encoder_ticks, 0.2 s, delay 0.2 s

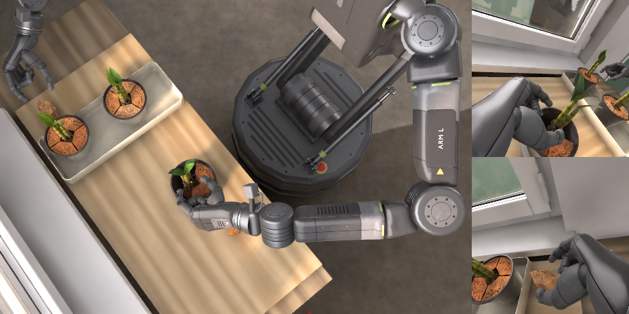R joints 60 39 -48 48 100 -46 14, 679 -303 107, 10 76 -64, 97 -22 -10, 32, tips 15 14 125, 15 79 125, 6 43 74, -10 40 66, -21 39 60. L joints 56 52 -68 92 115 -26 18, 531 121 130, -12 -85 -51, -99 14 1, 27, tips 15 -18 124, 15 -76 125, 6 -43 74, -10 -40 66, -21 -39 59. Torso joints 288. Base. Camera 617 386 1239, -18 -23 -96, -78 62 0
2730,2496,1505,2590,3191,1522,2207,32,15,14,125,15,79,125,6,43,74,-10,40,66,-21,39,60,2684,2645,1272,3093,3358,1756,2254,27,15,-18,124,15,-76,125,6,-43,74,-10,-40,66,-21,-39,59,288,0,0,2048

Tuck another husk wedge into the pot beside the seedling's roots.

2729,2496,1505,2590,3191,1523,2206,32,15,14,125,15,79,125,6,43,74,-10,40,66,-21,39,60,2676,2594,1290,3056,3388,1711,2194,27,15,-18,124,15,-75,125,6,-43,74,-10,-40,66,-21,-39,60,289,0,0,2048
